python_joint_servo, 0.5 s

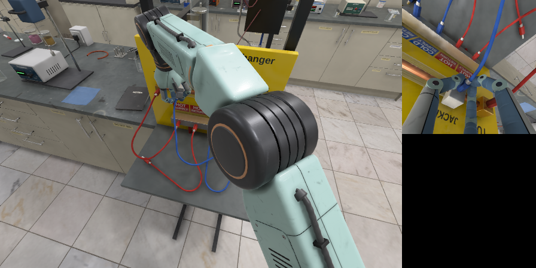R joints -45 42 45 -15 77 -51, 523 441 1155, 27 1 -96, -11 99 -2, 7, tips 0 -17 147, 7 5 142, -3 8 141. Torso joints 294. Base. Head 14 49. Camera 47 230 1543, 64 16 -75, 25 -97 0
arm.servo_j([-0.780, 0.731, 0.790, -0.268, 1.336, -0.882])
arm.gripper.move(0.007)
arm.move_thumb(0.000, -0.017, 0.147)
arm.move_index(0.007, 0.005, 0.142)
arm.move_middle(-0.003, 0.008, 0.141)
torso.move(0.294)
base.move(0.000, 0.000, 0.000)
head.move(0.249, 0.850)

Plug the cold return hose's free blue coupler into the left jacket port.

arm.servo_j([-0.827, 0.579, 0.954, -0.284, 1.337, -0.821])
arm.gripper.move(0.042)
arm.move_thumb(0.000, -0.029, 0.146)
arm.move_index(0.024, 0.014, 0.147)
arm.move_middle(-0.025, 0.014, 0.147)
